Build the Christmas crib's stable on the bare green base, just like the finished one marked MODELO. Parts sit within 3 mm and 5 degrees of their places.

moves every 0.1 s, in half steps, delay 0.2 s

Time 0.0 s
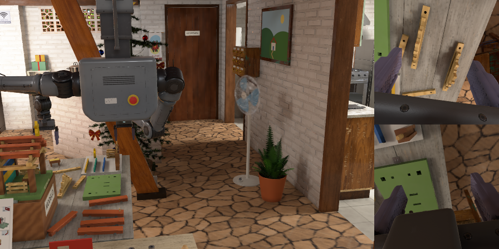C515 R400672802500600500598500518094e453636731 L310656729500600500402500483094e275565669

hold
L479510498500502500500
L448526498500506500460
L425536497500510500460
L414540495500512500460
L411542495500512500500
L410542497502512501460
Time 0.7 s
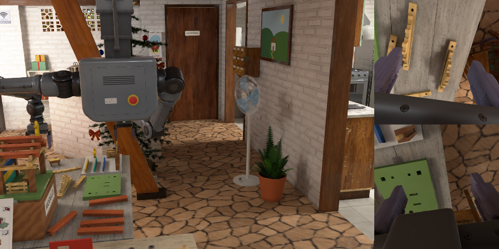C515 R400672802500600500598500518094e453636731 L297662729500600500401500488089e275568665

L410540497502512501460
L411542495499512502500
L410542497501512503500
L410542497502512501500
Re498500499 L411540495500512500500e498508528
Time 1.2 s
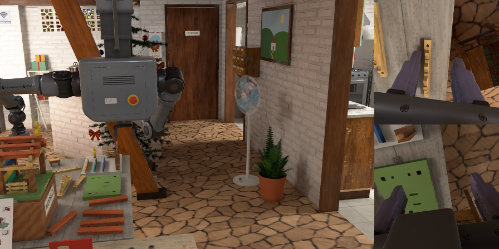C515 R400672802500600500598500518094e453636731 L272674727500600499400500500037e276570663

L410540497502512501500
L411544495502512501500
L422536498502510501500
L448522501499508502500
L480508501
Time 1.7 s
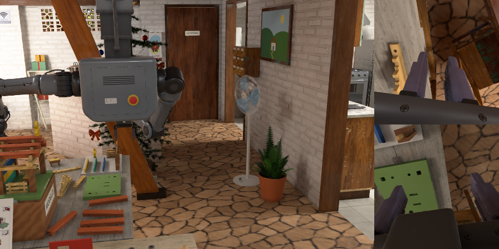C515 R400672802500600500598500518094e453636731 L248686726501600500401501511027e275572672

L497502501502500501500
hold
hold
B500501498
B500503492
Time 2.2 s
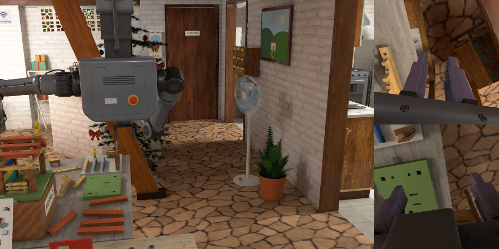C515 R400672802500600500598500518094e453636731 L243688726500600500401500514027e276573676

B499506483
B498508475
B498511467
B498514460
B497517453
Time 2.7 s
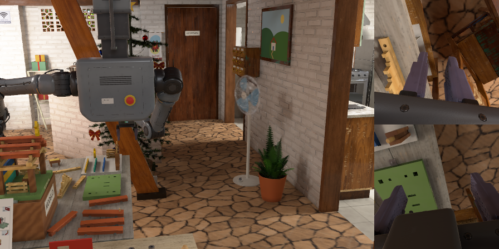C515 R406672802500600500599500512094e453636729 L244688736500600500402500520027e274573682

B497519447
B497520441
B497522435
B497524430
B497526427
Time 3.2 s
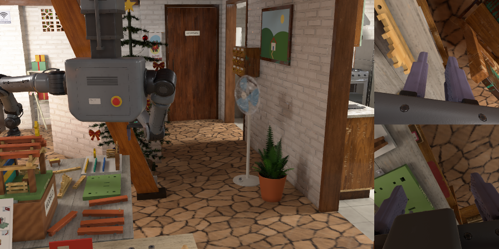C515 R423672800500600500600500491094e455636719 L251688768500600500408500539027e270573708

B497527425
B497527422
B497527420
B497528420
B496528421
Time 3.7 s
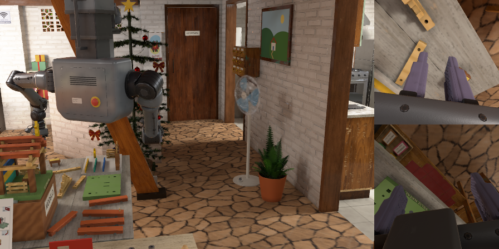C515 R446672792500600500593500463094e453636705 L272688811500600500423500564027e273573747

B496528421
B497527423
B497525426
B497524429
B497523433
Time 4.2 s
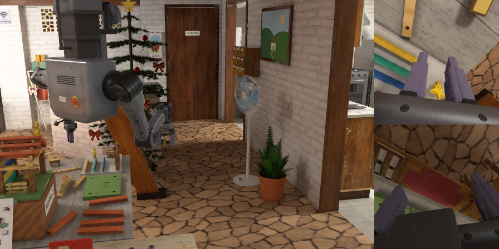C515 R466672776500600500577500436094e447636690 L307688846500600500446500584027e288573786

B497522439
B497519445
B498517451
B498515458
B498512465
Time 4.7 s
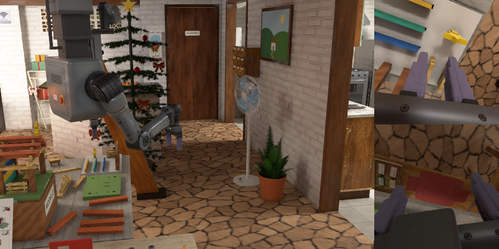C515 R478672759500600500560500420094e439636681 L340688866500600500468500595027e309573813

B498509473
B499507481
L500500500 B499504489
hold
hold
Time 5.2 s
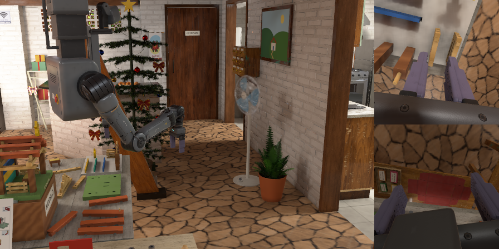C515 R483672751500600500550500414094e434636677 L357688872500600500479500598027e321573824

hold
hold
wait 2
R500502500 L500502500
R500514500e500514500 L500514500e500514500
R500530500e500530500 L500530500e500530500
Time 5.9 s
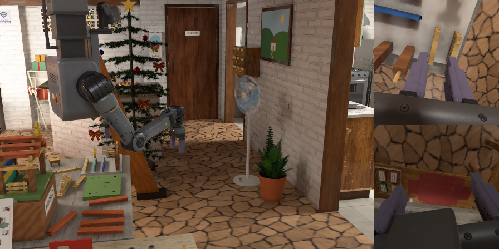C515 R483672750500600500550500413094e434636677 L358688872500600500479500598027e322573824

R499542498e500540500 L499540498e500540500
R500542500e500540500 L500542500e500542500
R500534500e500540500 L501536502e497538500
R500520500e500526500 L500520500e497524500
hold
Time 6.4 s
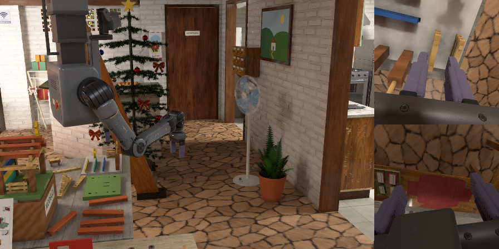C515 R483681750500600500550500413094e434644677 L358696872500600500479500598027e322581824

L500500500
hold
L500502500
hold
L513510501500502500500
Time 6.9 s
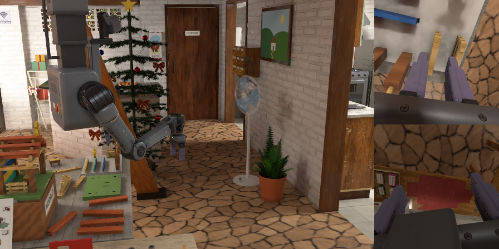C515 R483683750500600500550500413094e434647677 L358699872500600500479500598027e322584824

L537530500500506500500
L543532498500506500500
L522516499
hold
hold
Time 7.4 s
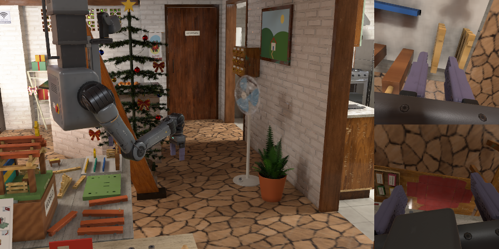C515 R483683750500600500550500413094e434647677 L364704872500600500482500598027e329586826

L502500499
hold
L500506500
L501538504
L505568506
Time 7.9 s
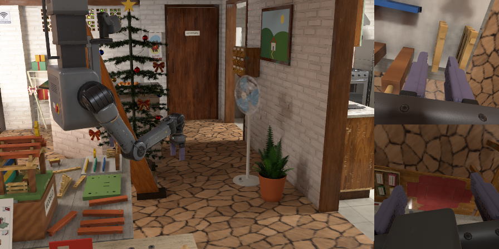C515 R483683750500600500550500413094e434647677 L364704872500600500482500598027e329587826

L504568502
L501550502
L498526501
hold
hold
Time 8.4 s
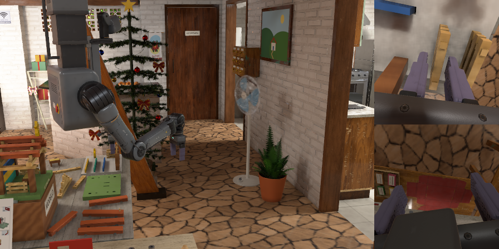C515 R483683750500600500550500413094e434647677 L365718873500600500482500598027e338595826

L500500503500502500473
hold
L500500500
hold
hold
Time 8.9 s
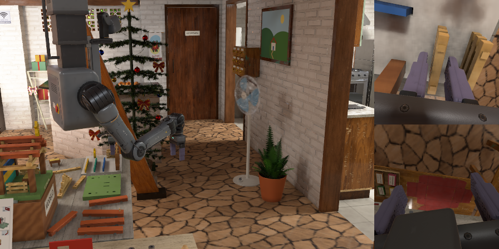C515 R483683750500600500550500413094e434647677 L365719873500600500483500599027e338596826

hold
hold
hold
L500484500
L499466498
L492446489
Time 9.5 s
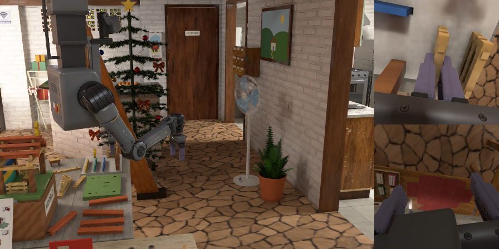C515 R483683750500600500550500413094e434647677 L365719873500600500483500599011e338596826

L480434472
L463452448
L449480429
L442496416
L442500416
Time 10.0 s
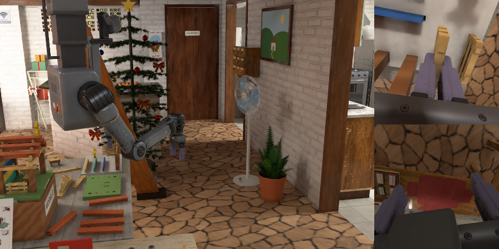C515 R483683751500600500550500413094e434647677 L360706867500600501483500599011e323586825

L443502418
L446504415
L456504411e440490462
L467504406
L484504403
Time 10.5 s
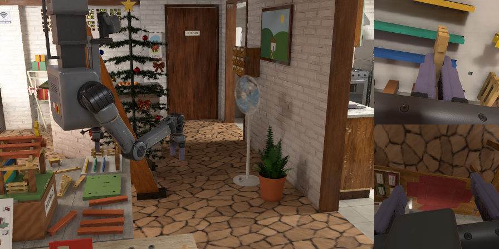C515 R483683750500600500550500413094e434647677 L344705844500600500483500599011e301582816

L499504402
L517502404500498500500
L534502407
L548504413e538508529
L560504420e554516537
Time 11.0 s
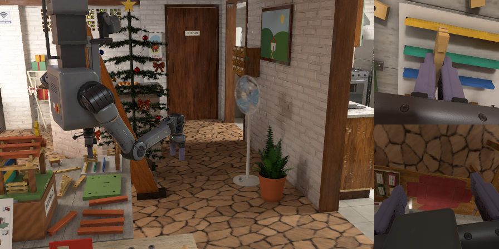C515 R483683750500600500550500413094e434647677 L341706817500600501483499598011e293580810

L564502422
L567502425
L567502425
L566504428
L554518441
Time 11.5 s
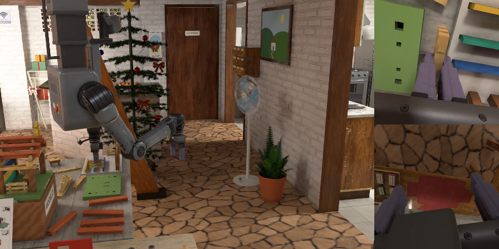C515 R483683750500600500550500413094e434648677 L357707794500600501482499598011e308585819

L537528459
L518524480
L505512494
L500504500
hold
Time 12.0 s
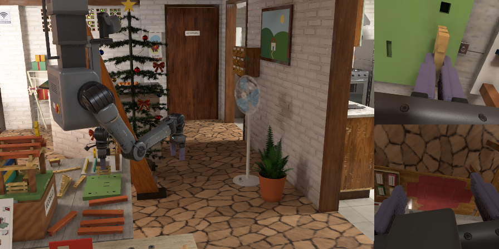C515 R483683750500600500550500413094e434648677 L370712780500600500482500598011e329595824

hold
L498502501
L498504501
L498506501
L498508501
L498510501
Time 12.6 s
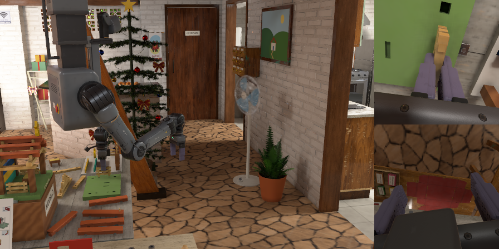C515 R483683750500600500550500413094e434648677 L370713780500600500482500598011e329596824

L500510500
L500508500
L500508500
L500510500
L500510500
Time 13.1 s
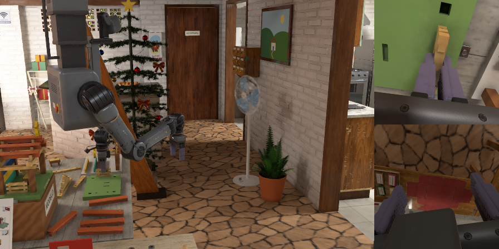C515 R483683750500600500550500413094e434648677 L370715780500600500482500598011e330597824

L500508500
hold
hold
L500502500500500500513
hold
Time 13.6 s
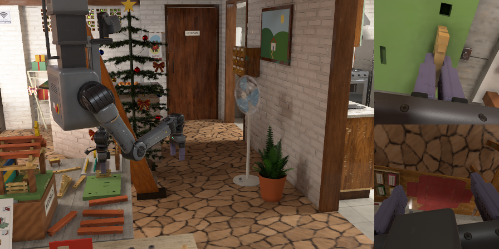C515 R483683750500600500550500413094e434648677 L370717780500600500482500598011e331598824

hold
hold
hold
hold
L500494500
L498464504
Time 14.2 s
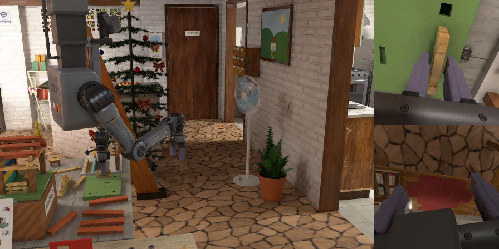C515 R483683750500600500550500413094e434648677 L370718780500600500482500598024e331598824

L497432512
L488418531
L479422550500500500503
L470442568
L465464582
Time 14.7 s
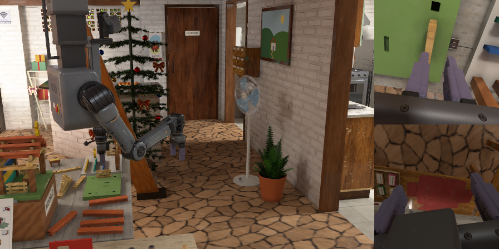C515 R483683750500600500550500413094e434648677 L368703785501600500483500598024e322591824

L462484591500498500500
L462496594
L462502594
L462504594e470492479
L462504594500498500500e478496484
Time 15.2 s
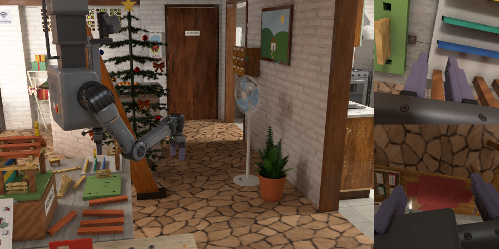C515 R483683750500600500550500413094e434648677 L358696809501600500482500598027e300581815

L462502594e487496489
L462502594e496500495
L462504594
L462504594
L462504594
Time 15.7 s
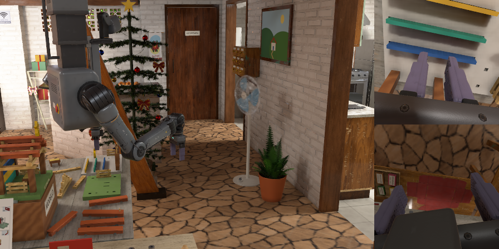C515 R483683750500600500550500413094e434647677 L347697835501600500481501598027e295579812

L461504592501498502500
L463502593
L463502593
L462504591
L465502585
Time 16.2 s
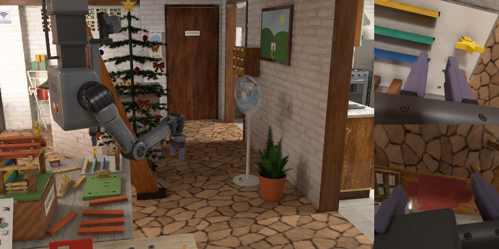C515 R483683750500600500550500413094e434648677 L337698861500600500480500598027e301581816

L470502571
L483502542
hold
L500500500
L500500500502498499500
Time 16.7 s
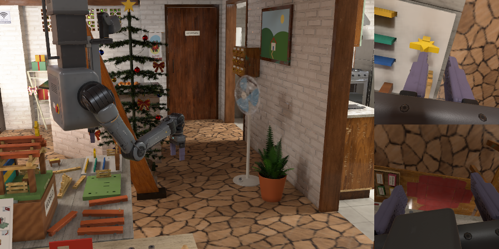C515 R483683750500600500550500413094e434648677 L329699879500600500480500598027e311585821

hold
hold
B501500500
B509497498
B523492496
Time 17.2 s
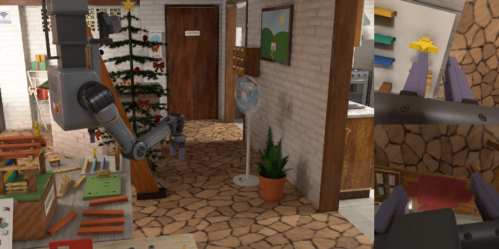C515 R483683750500600500550500413094e434648677 L329699879501600500479500598027e311585821

B537488493
B545486491
B545486491
B538488493
B525492495
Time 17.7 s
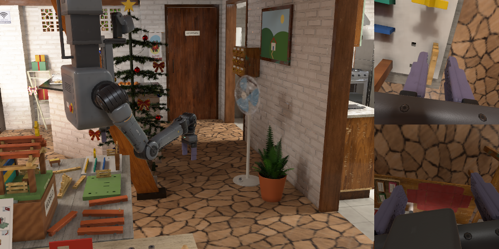C515 R502683751500600500548500412094e448648678 L352699884501600500482500598027e328585825

B509496498
hold
hold
hold
hold
